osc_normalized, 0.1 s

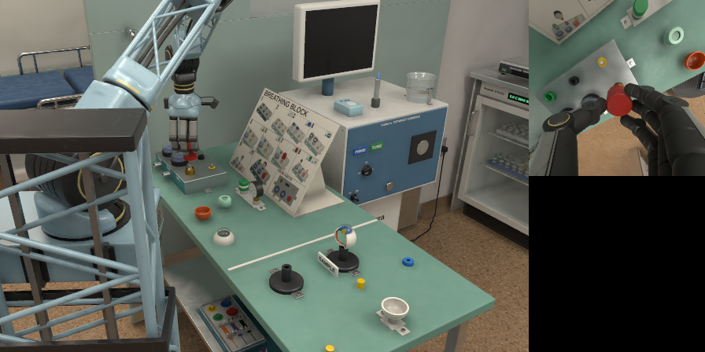R 741 -121 148, 1 0 -100, -99 13 -1, 37, tips 0 -28 175, 30 20 177, 0 33 179, -30 18 176. Base. Camera -779 -287 790, 89 -4 -45, -5 -100 0

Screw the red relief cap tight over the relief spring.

[0.000, 0.006, -0.021, -0.001, 0.030, 0.000, 0.71, 0.000, 0.000, 0.000, 0.000, 0.000, 0.000, 0.000, 0.000, 0.000, 0.000, 0.000, 0.000, 0.000, 0.000, 0.000]
